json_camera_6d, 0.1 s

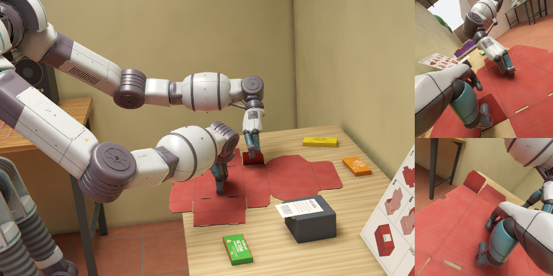R 44 165 1914, 9 93 36, 3 -36 93, 23, tips 25 27 131, 25 88 132, 9 54 86. L 156 67 2000, 8 98 17, 3 -17 98, 24, tips 25 -27 133, 25 -90 135, 8 -54 93. Base. Camera 823, -8 -93 -35
{"right": {"position": [0.044, 0.165, 1.914], "rotation": [-0.996, 0.074, 0.058, 0.028, -0.364, 0.931], "gripper": 0.023, "thumb": [0.025, 0.027, 0.131], "index": [0.025, 0.088, 0.132], "middle": [0.009, 0.054, 0.086]}, "left": {"position": [0.156, 0.067, 2.000], "rotation": [-0.996, 0.072, 0.044, 0.031, -0.171, 0.985], "gripper": 0.024, "thumb": [0.025, -0.027, 0.133], "index": [0.025, -0.090, 0.135], "middle": [0.008, -0.054, 0.093]}, "base": [0.000, 0.000, 0.000]}

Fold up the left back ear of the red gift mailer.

{"right": {"position": [0.044, 0.181, 1.917], "rotation": [-0.996, 0.074, 0.054, 0.024, -0.362, 0.932], "gripper": 0.025, "thumb": [0.025, 0.026, 0.133], "index": [0.025, 0.088, 0.135], "middle": [0.009, 0.054, 0.086]}, "left": {"position": [0.158, 0.088, 1.985], "rotation": [-0.997, 0.068, 0.043, 0.028, -0.201, 0.979], "gripper": 0.027, "thumb": [0.024, -0.025, 0.135], "index": [0.025, -0.090, 0.135], "middle": [0.008, -0.054, 0.093]}, "base": [0.000, 0.000, 0.000]}
